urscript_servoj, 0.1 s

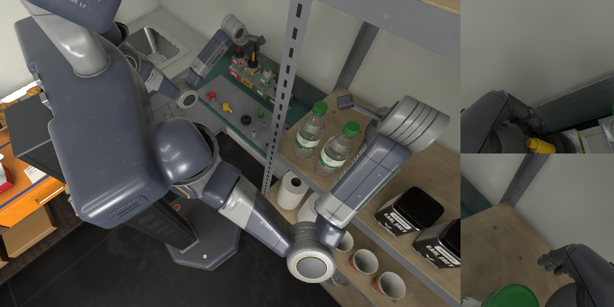R joints 63 69 -42 94 70 -99 -7, 493 -352 1231, 0 0 -100, 94 34 -1, 96, tips 15 -12 123, 21 106 124, 4 106 125, -13 107 122, -28 104 102. L joints 7 35 -7 86 -11 -86 21, 600 260 1045, 2 1 -100, -92 -40 -2, 0, tips 9 -54 120, 25 -58 127, 6 -60 129, -10 -40 66, -21 -40 59. Torso joints 716. Base. Camera 59 -432 1744, 23 43 -87, 82 -57 -7
servoj([1.1008, 1.2119, -0.7315, 1.6392, 1.2168, -1.7350, -0.1137]) # right
rq_move(0) # right
set_thumb([0.015, -0.012, 0.123]) # right
set_index([0.021, 0.106, 0.124]) # right
set_middle([0.004, 0.106, 0.125]) # right
set_ring([-0.013, 0.107, 0.122]) # right
set_little([-0.028, 0.104, 0.102]) # right
servoj([0.1170, 0.6171, -0.1161, 1.4986, -0.1834, -1.4931, 0.3667]) # left
rq_move(255) # left
set_thumb([0.009, -0.054, 0.120]) # left
set_index([0.025, -0.058, 0.127]) # left
set_middle([0.006, -0.060, 0.129]) # left
set_ring([-0.010, -0.040, 0.066]) # left
set_little([-0.021, -0.040, 0.059]) # left
set_torso([0.716])
set_base([0.000, 0.000, 0.0000])

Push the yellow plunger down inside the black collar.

servoj([1.1032, 1.2110, -0.7302, 1.6367, 1.2182, -1.7347, -0.1178]) # right
servoj([0.1165, 0.6172, -0.1198, 1.5011, -0.1826, -1.4974, 0.3707]) # left
set_thumb([0.017, -0.066, 0.113]) # left
set_index([0.021, -0.041, 0.120]) # left
set_middle([0.005, -0.043, 0.119]) # left
set_ring([-0.010, -0.040, 0.063]) # left
set_little([-0.021, -0.040, 0.056]) # left
set_base([0.000, 0.000, -0.0006])
